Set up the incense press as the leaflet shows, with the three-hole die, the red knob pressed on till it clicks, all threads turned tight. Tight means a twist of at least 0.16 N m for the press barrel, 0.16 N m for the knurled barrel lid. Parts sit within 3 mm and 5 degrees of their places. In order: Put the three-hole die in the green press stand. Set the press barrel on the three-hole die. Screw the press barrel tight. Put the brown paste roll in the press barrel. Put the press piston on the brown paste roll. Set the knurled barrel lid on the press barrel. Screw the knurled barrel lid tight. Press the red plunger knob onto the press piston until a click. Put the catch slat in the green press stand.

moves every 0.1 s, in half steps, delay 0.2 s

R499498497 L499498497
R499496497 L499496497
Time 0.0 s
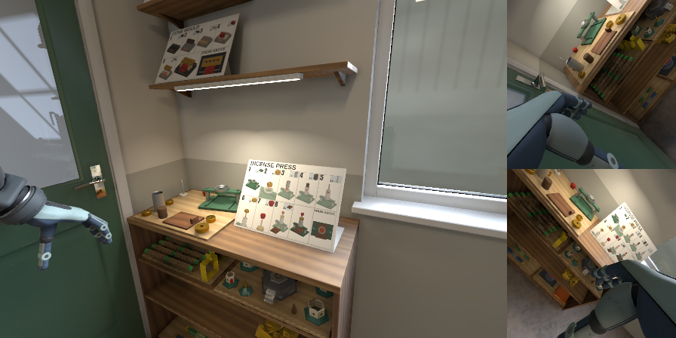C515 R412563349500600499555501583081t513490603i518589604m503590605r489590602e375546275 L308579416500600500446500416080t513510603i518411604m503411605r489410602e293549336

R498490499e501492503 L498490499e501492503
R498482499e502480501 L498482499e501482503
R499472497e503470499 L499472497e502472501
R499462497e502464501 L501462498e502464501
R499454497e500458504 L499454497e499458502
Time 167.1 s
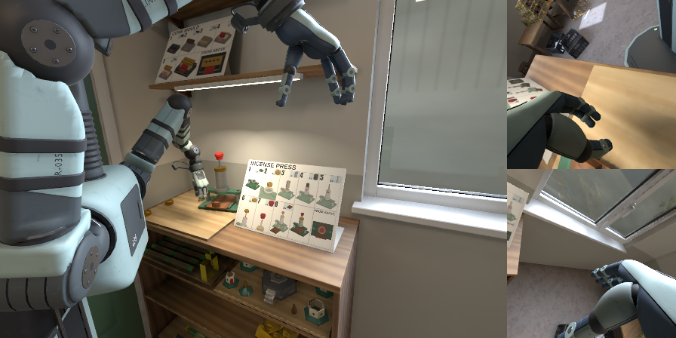C515 R524498344499600500597501523081t513490603i518589604m503590605r489590602e446481315 L434597497483596521440473575027t512481605i520441605m506441605r492466555e434498463

done
